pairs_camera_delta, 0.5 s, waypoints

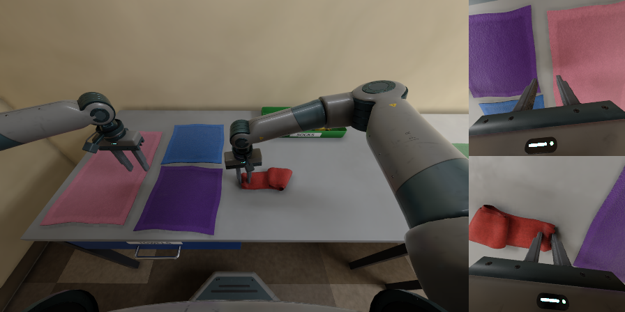R 42 102 714, 8 65 76, -99 11 1, 25. L -368 43 650, 0 66 75, -100 0 -1, 50. Base. Head 0 49. Camera 1421, 0 -66 -75

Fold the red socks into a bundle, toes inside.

R: position x=+8 y=+0 z=+1 rotation rx=+0.2 ry=+2.3 rz=-2.0 grip=-14 | L: position x=+0 y=+0 z=+0 | base forward=+0 left=+0 turn_left=+0.0
